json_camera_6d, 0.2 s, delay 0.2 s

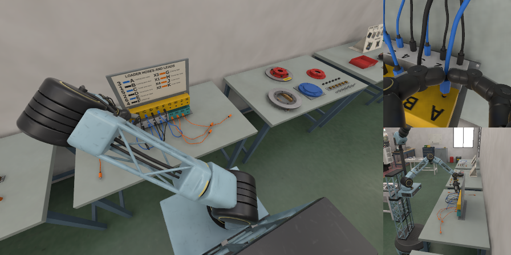R -387 -18 982, 24 35 91, -84 54 1, 2, tips 0 -15 158, 30 120 161, 0 10 161, -30 117 163. Base. Camera 914, 0 -62 -78
{"arm": {"position": [-0.387, -0.018, 0.982], "rotation": [0.484, 0.767, -0.421, -0.842, 0.539, 0.014], "gripper": 0.002, "thumb": [0.000, -0.015, 0.158], "index": [0.030, 0.120, 0.161], "middle": [0.000, 0.010, 0.161], "ring": [-0.030, 0.117, 0.163]}, "base": [0.000, 0.000, 0.000]}

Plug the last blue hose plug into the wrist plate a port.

{"arm": {"position": [-0.395, -0.026, 0.985], "rotation": [0.529, 0.764, -0.370, -0.824, 0.567, -0.007], "gripper": 0.000, "thumb": [0.000, -0.011, 0.156], "index": [0.030, 0.120, 0.161], "middle": [0.000, 0.004, 0.157], "ring": [-0.030, 0.117, 0.163]}, "base": [0.000, 0.000, 0.000]}
